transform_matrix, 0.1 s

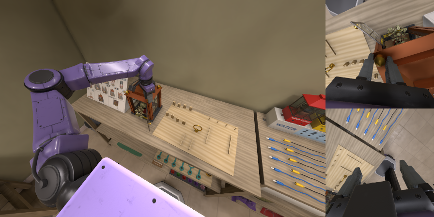R 462 -479 400, 0 0 -100, -71 -71 0, 94. L 501 316 227, 0 0 -100, 49 87 0, 30. Base. Head 26 50. Camera 119 34 693, 58 28 -77, 44 -90 0
right matrix: 0.707 -0.707 0.002 0.462 -0.707 -0.707 -0.003 -0.479 0.004 0.001 -1.000 0.400; gripper: 0.094
left matrix: -0.869 0.494 0.003 0.501 0.494 0.869 0.003 0.316 -0.001 0.004 -1.000 0.227; gripper: 0.030
base: 0.000 0.000 0.000
head: 0.455 0.873

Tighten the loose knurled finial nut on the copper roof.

right matrix: 0.707 -0.707 0.003 0.462 -0.707 -0.707 -0.003 -0.479 0.004 0.001 -1.000 0.400
left matrix: -0.921 0.389 0.002 0.501 0.389 0.921 0.004 0.316 0.000 0.004 -1.000 0.226
base: 0.000 0.000 -0.001
